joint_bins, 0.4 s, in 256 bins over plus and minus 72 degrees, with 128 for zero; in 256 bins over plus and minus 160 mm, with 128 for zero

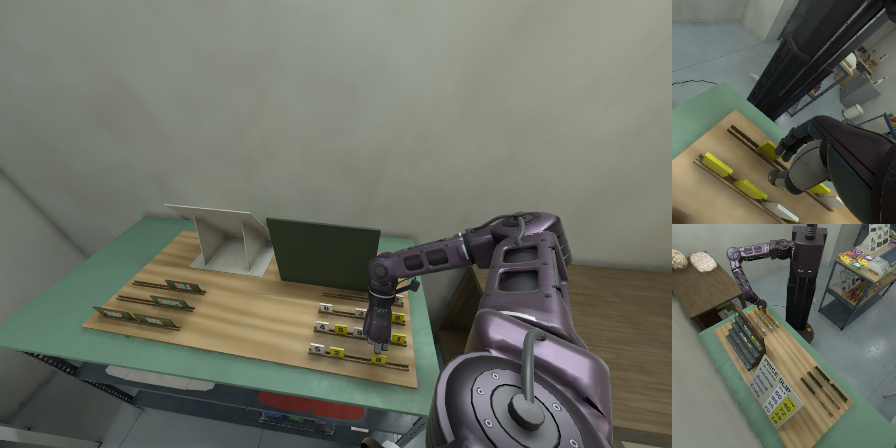R joints 79 79 -117 113 106 -64 -111, 266 -303 93, 8 -8 -99, -68 72 -11, 18, tips 13 24 104, 20 55 105, 5 55 105, -8 34 55, -18 32 50. Torso joints 790. Base. Camera 118 -56 683, 63 -46 -63, -59 -81 0

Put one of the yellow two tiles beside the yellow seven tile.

127 127 128 126 129 129 125 59 128 128 128 128 128 128 128 128 128 128 128 128 128 128 128 128 128 128 128
